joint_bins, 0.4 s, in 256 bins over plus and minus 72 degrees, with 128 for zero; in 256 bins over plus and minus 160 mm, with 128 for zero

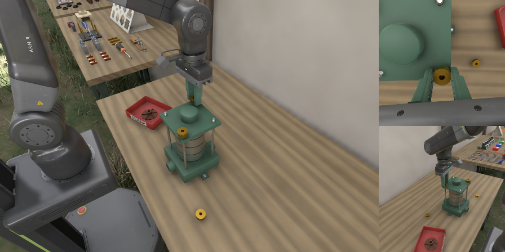R joints 8 24 93 0 63 167, 471 -125 216, 0 0 -100, -8 100 0, 26. Torso joints 433. Camera 206 -574 604, 34 63 -70, 86 -51 -4

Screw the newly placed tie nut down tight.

128 128 128 128 128 117 86 128
